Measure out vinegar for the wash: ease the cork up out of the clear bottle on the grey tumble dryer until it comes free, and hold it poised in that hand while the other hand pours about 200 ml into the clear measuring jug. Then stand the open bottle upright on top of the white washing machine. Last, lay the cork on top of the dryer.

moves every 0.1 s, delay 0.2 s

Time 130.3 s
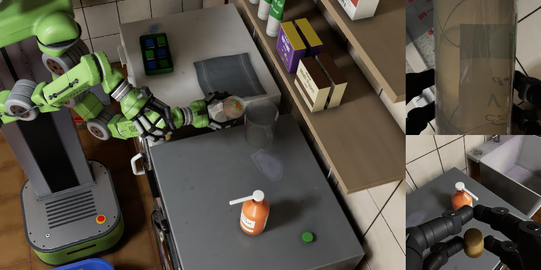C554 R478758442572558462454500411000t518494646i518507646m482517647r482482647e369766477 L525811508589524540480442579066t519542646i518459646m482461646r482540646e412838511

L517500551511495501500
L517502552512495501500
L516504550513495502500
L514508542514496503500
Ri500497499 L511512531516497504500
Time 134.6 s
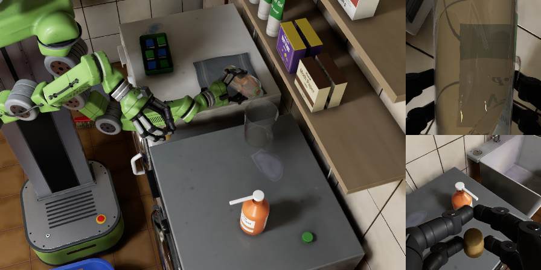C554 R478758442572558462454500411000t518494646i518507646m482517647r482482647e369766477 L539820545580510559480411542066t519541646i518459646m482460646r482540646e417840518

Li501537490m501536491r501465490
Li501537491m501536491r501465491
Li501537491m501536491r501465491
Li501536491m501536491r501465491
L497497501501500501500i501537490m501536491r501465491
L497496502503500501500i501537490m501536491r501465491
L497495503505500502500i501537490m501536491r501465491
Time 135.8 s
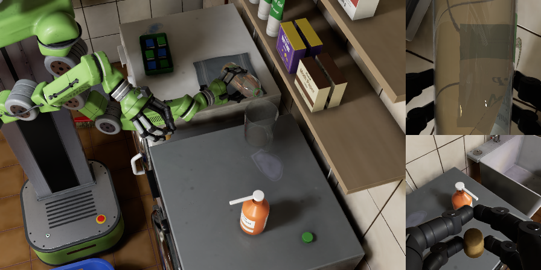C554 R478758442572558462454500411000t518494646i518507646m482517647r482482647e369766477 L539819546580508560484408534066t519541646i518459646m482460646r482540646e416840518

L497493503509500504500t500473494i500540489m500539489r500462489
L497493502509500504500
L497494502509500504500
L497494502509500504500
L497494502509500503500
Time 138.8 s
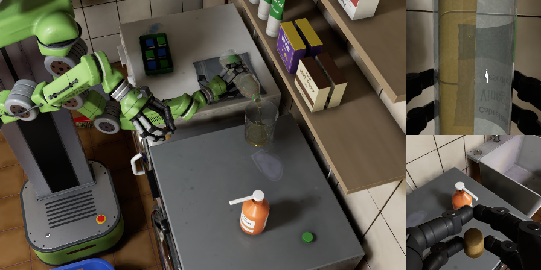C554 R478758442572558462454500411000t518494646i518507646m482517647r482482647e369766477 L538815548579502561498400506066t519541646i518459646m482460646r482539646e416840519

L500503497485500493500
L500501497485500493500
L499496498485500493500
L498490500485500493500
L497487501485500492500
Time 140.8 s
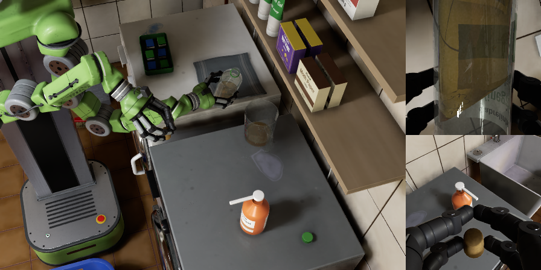C554 R478758442572558462454500411000t518494646i518507646m482517647r482482647e369766477 L525820538579518558449469580066t519541646i518459646m482460646r482539646e407843518

L486506493487497493500
L488504494490498494500
L492502496493498496500
L495501499
L497498500499500499500
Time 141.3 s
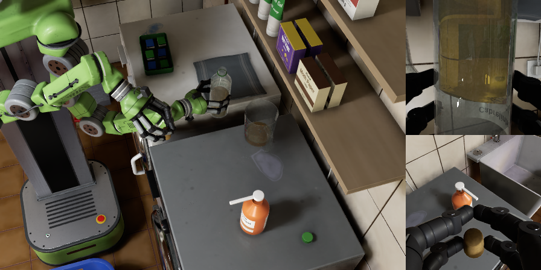C554 R478758442572558462454500411000t518494646i518507646m482517647r482482647e370766477 L518825534579521558441497581066t519541646i518459646m482460646r482539646e401844519

hold
hold
hold
hold
hold
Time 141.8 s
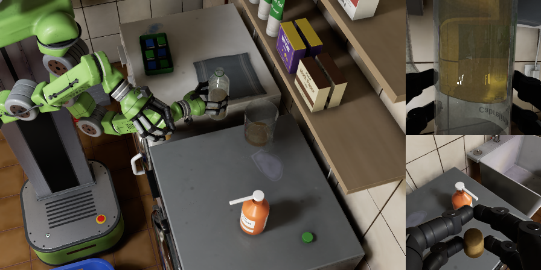C554 R478758442572558462454500411000t518494646i518507646m482517647r482482647e370766477 L517825534579521558441499581066t519541646i518459646m482460646r482539646e401844519

hold
hold
L498498501499500500500
hold
hold
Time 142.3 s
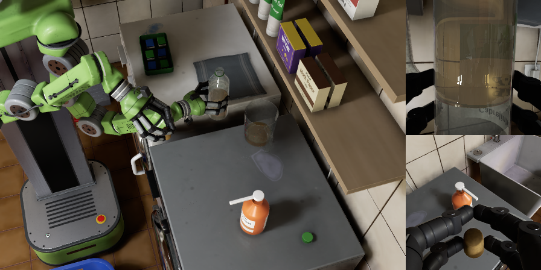C554 R478758442572558462454500411000t518494646i518507646m482517647r482482647e370766477 L517825534579521558441499581066t519541646i518459646m482460646r482539646e401844519

L499498500
hold
hold
hold
hold
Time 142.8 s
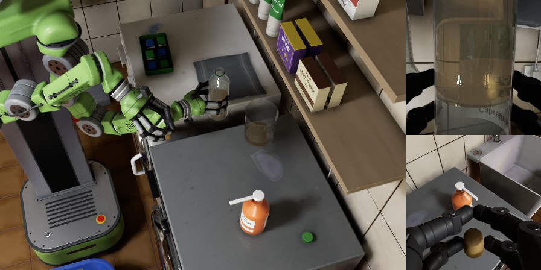C554 R478758442572558462454500411000t518494646i518507646m482517647r482482647e369766477 L517825534579521558441500581066t519541646i518459646m482460646r482539646e401844519

hold
hold
hold
hold
hold
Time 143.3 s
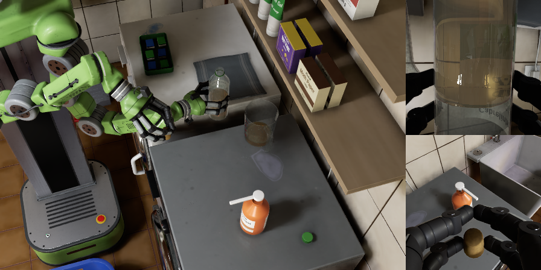C554 R478758442572558462454500411000t518494646i518507646m482517647r482482647e369766477 L517825534579521558441500581066t519541646i518459646m482460646r482539646e401844519

hold
hold
hold
hold
hold
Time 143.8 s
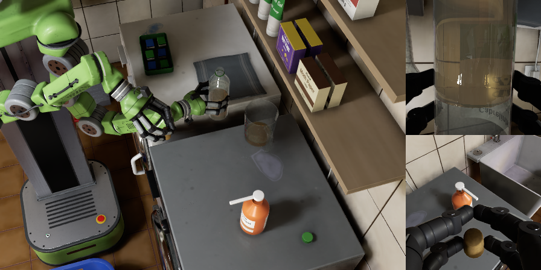C554 R478758442572558462454500411000t518494646i518507646m482517647r482482647e369766477 L517825534579522558441500581066t519541646i518459646m482460646r482539646e401844519

hold
hold
hold
hold
hold
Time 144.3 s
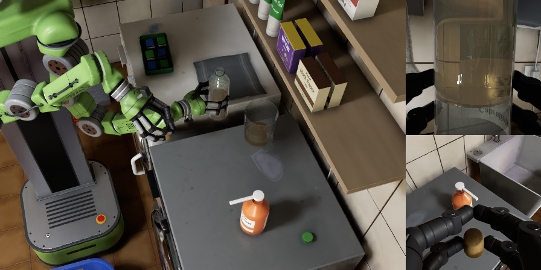C554 R478758442572558462454500411000t518494646i518507646m482517647r482482647e369766477 L517825534579521558441500581066t519541646i518459646m482460646r482539646e401844519

hold
hold
hold
hold
hold
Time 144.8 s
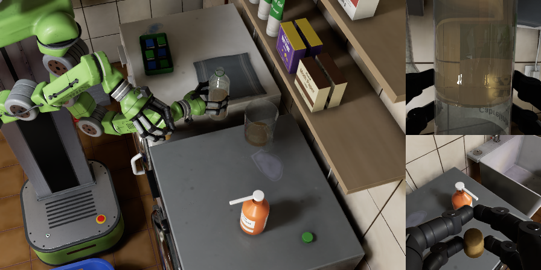C554 R478758442572558462454500411000t518494646i518507646m482517647r482482647e369766477 L517825534579521558441500581066t519541646i518459646m482460646r482539646e401844519

hold
hold
hold
hold
hold
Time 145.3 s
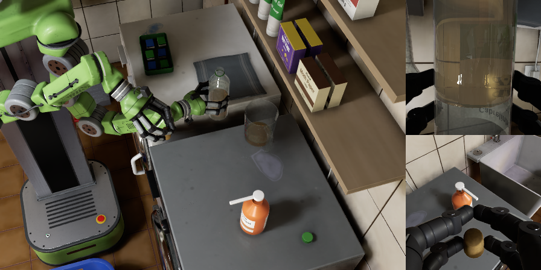C554 R478758442572558462454500411000t518494646i518507646m482517647r482482647e369766477 L517825534579521558441500581066t519541646i518459646m482460646r482539646e401844519

hold
hold
hold
hold
hold
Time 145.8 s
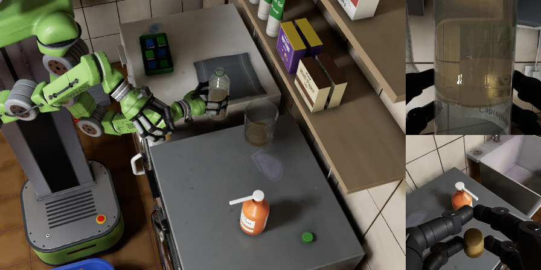C554 R478758442572558462454500411000t518494646i518507646m482517647r482482647e369766477 L517825534579521558441500581066t519541646i518459646m482460646r482539646e401844519

hold
hold
hold
hold
L498498505500499499500
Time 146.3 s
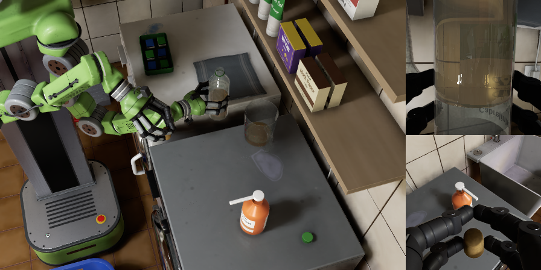C554 R478758442572558462454500411000t518494646i518507646m482517647r482482647e369766477 L517825534579522558441500581066t519541646i518459646m482460646r482539646e401844519

L497498511
L497498524500497500500
L497497537500495500500
L497497547500493500500
L496498551500493500500
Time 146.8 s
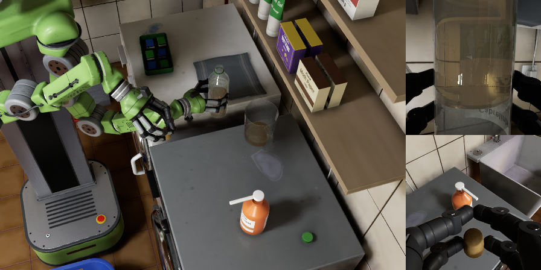C554 R478758442572558462454500411000t518494646i518507646m482517647r482482647e369766477 L517825540577521560439500579066t519541646i518459646m482460646r482539646e400844520

L496498552500493500500
L496498553500493500500
L496498553500492500500
L496498553500492499500
L496498553500493499500
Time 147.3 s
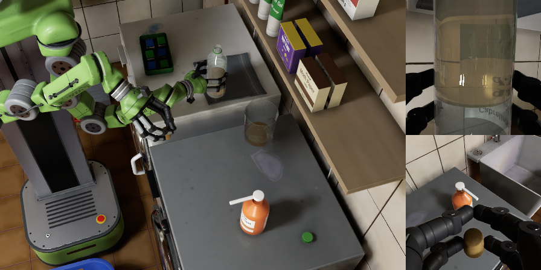C554 R478758442572558462454500411000t518494646i518507646m482517647r482482647e369766477 L516825564570521568430500572066t519541646i518459646m482460646r482539646e402844522

L496498553500493500500
L496497553500493500500
L496497553500492500500
L497497553500492500500
L497498553500493500500
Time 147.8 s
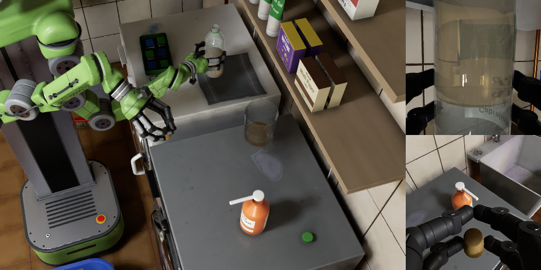C554 R478758442572558462454500411000t518494646i518507646m482517647r482482647e369766477 L514825594560521577421500562066t519541646i518459646m482460646r482539646e409843527

L497498552500493500500
L496499551500493500500
L496498549500493499500
L497500546500494499500
L497502542500494500500
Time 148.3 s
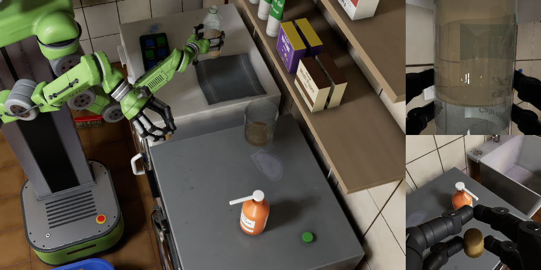C554 R478758442572558462454500411000t518494646i518507646m482517647r482482647e369766476 L512825622550521584414500551066t519541646i518459646m482460646r482539646e418840536

L497505536500495500500
L498511523500497500500
L499517511
L499515503500499500500
L499510500
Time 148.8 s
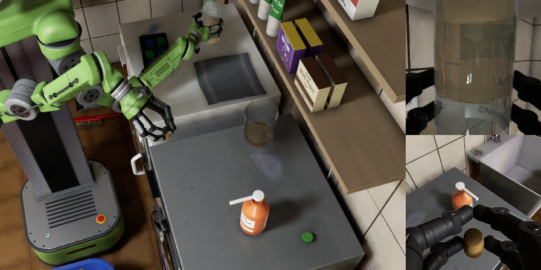C554 R478758442572558462454500411000t518494646i518507646m482517647r482482647e369766476 L511830640543521588410500544066t519541646i518459646m482460646r482539646e423838543

L499504499
L499502499
hold
hold
R498499500
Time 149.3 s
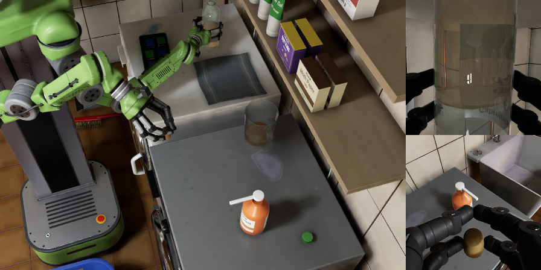C554 R478758442572558462454500411000t518494646i518507646m482517647r482482647e369766476 L511834640542521588410500543066t519541646i518459646m482460646r482539646e422838542

hold
hold
hold
hold
hold
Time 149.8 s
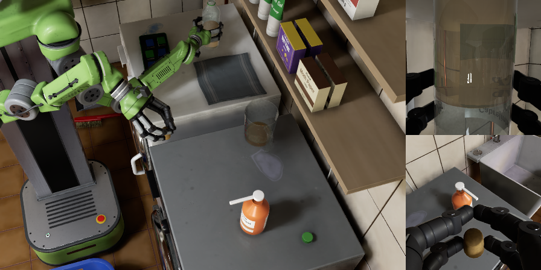C554 R478758442572558462454500411000t518494646i518507646m482517647r482482647e369766476 L511834640542521588410500543066t519541646i518459646m482460646r482539646e422838542

hold
hold
hold
hold
hold
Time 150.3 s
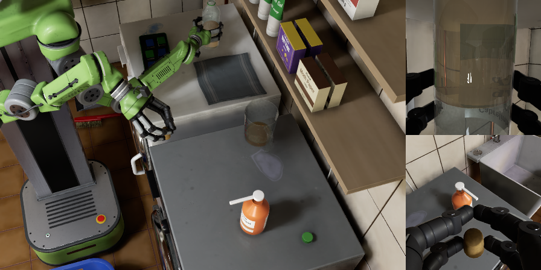C554 R478757442572558462454500411000t518494646i518507646m482517647r482482647e369766476 L511834640542521588410500543066t519541646i518459646m482460646r482539646e422838542

hold
hold
hold
hold
hold
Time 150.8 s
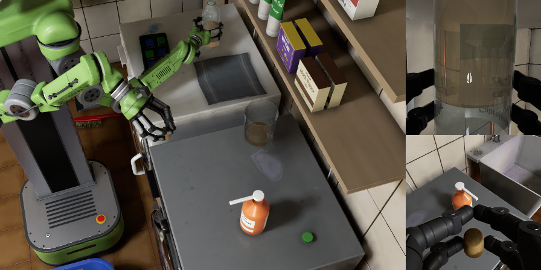C554 R478757442572558462454500411000t518494646i518507646m482517647r482482647e369766476 L511834640542521588410500543066t519541646i518459646m482460646r482539646e422838542

Lt500486498i500521497m500521497r500480497
Lt501500500i500500501m500501500r500499500
Lt500501500i500499500m500499500r500501500
Lt500501500i500499500m500499500r500501500
Lt500501500i500499500m500499500r500501500
